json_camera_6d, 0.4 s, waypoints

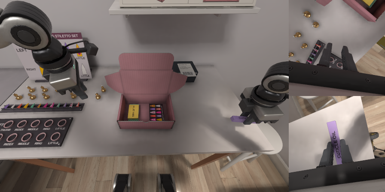R 388 87 425, 24 63 73, -9 77 -63, 17. L -208 -14 377, 0 53 85, 35 79 -49, 24. Base. Head 0 50. Camera 452, 0 -64 -77
{"right": {"position": [0.388, 0.087, 0.425], "rotation": [0.966, -0.087, -0.243, -0.090, 0.769, -0.633], "gripper": 0.017}, "left": {"position": [-0.208, -0.014, 0.377], "rotation": [0.936, -0.297, 0.190, 0.353, 0.794, -0.495], "gripper": 0.024}, "base": [0.000, 0.000, 0.000], "head": [-0.001, 0.874]}

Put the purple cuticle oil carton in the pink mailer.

{"right": {"position": [0.292, 0.064, 0.421], "rotation": [0.897, -0.440, 0.051, 0.382, 0.710, -0.592], "gripper": 0.013}, "left": {"position": [-0.208, -0.014, 0.377], "rotation": [0.936, -0.298, 0.190, 0.353, 0.794, -0.495], "gripper": 0.024}, "base": [0.000, 0.000, 0.000], "head": [-0.001, 0.873]}
